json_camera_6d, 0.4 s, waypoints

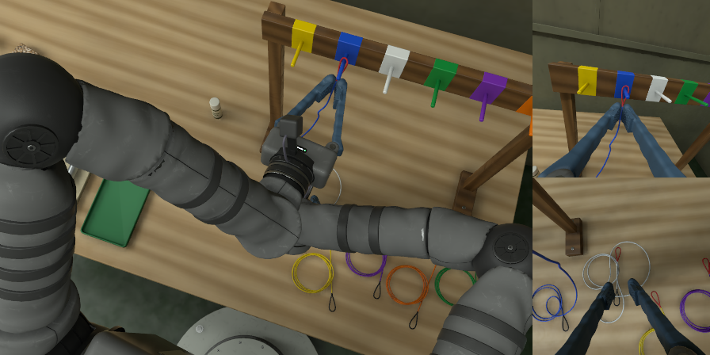R 78 51 1114, 14 -11 98, 96 25 -11, 26. L 104 -137 801, 42 -79 46, 90 40 -14, 0. Camera 1142, -2 -30 -95
{"right": {"position": [0.078, 0.051, 1.114], "rotation": [0.236, -0.961, -0.142, 0.962, 0.252, -0.107], "gripper": 0.026}, "left": {"position": [0.104, -0.137, 0.801], "rotation": [0.069, -0.473, -0.879, 0.905, 0.400, -0.145], "gripper": 0.000}}

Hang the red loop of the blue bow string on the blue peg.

{"right": {"position": [0.075, 0.048, 1.116], "rotation": [0.240, -0.960, -0.142, 0.961, 0.255, -0.107], "gripper": 0.026}, "left": {"position": [0.105, -0.142, 0.805], "rotation": [0.070, -0.474, -0.878, 0.904, 0.402, -0.145], "gripper": 0.000}}
